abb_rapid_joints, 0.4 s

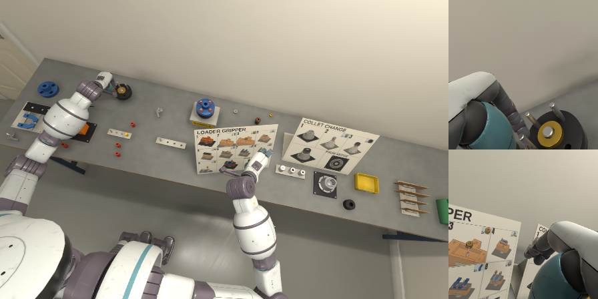R joints 4 65 19 134 24 -81 60, 568 -517 246, 30 -17 -94, 81 -48 35, 119, tips 21 -14 152, 30 130 154, 6 130 155. L joints 55 36 -30 91 15 -71 40, 866 343 96, 19 9 -98, -94 -25 -21, 0, tips 21 -45 153, 24 -70 155, 9 -55 79. Torso joints 520. Base. Camera 231 -329 1169, 37 -3 -93, 20 -97 11
T_ROB_R: MoveAbsJ [4.0,64.7,18.8,133.9,24.3,-80.7,59.6], vmax, fine, tool0;
T_ROB_R: g_MoveTo 119.0;
T_ROB_R: Set_thumb [21.3,-13.5,151.9];
T_ROB_R: Set_index [29.9,129.6,153.6];
T_ROB_R: Set_middle [5.8,130.3,154.5];
T_ROB_L: MoveAbsJ [55.1,35.7,-30.1,90.6,14.9,-71.1,40.4], vmax, fine, tool0;
T_ROB_L: g_MoveTo 0.0;
T_ROB_L: Set_thumb [21.4,-44.7,152.7];
T_ROB_L: Set_index [24.3,-70.0,154.9];
T_ROB_L: Set_middle [8.8,-55.2,79.5];
Set_torso [519.9];
Set_base [0.0,0.0,0.0];

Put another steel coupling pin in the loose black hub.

T_ROB_R: Set_thumb [21.3,-13.4,152.0];
T_ROB_R: Set_index [30.0,129.5,153.6];
T_ROB_R: Set_middle [5.7,130.2,154.5];
T_ROB_L: MoveAbsJ [54.5,35.5,-30.1,90.3,14.4,-70.3,40.6], vmax, fine, tool0;
T_ROB_L: g_MoveTo 0.4;
T_ROB_L: Set_thumb [23.0,-53.6,149.9];
T_ROB_L: Set_index [25.0,-62.1,152.2];
T_ROB_L: Set_middle [8.8,-54.7,79.5];
Set_base [0.0,-0.1,0.0];
